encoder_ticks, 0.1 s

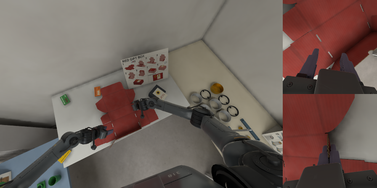R joints 27 20 -66 71 -27 -32 83, 460 -26 55, 30 34 -89, 21 -94 -29, 6. L joints 26 58 -74 103 -36 -19 73, 325 212 113, 11 -38 -92, -61 -76 24, 53. Torso joints 639. Base. Camera 213 -17 966, 35 -11 -93, -30 -95 0
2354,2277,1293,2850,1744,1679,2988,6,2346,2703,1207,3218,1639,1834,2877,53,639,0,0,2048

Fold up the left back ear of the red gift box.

2340,2294,1273,2879,1808,1678,2961,0,2326,2710,1232,3196,1667,1861,2940,55,639,0,0,2048
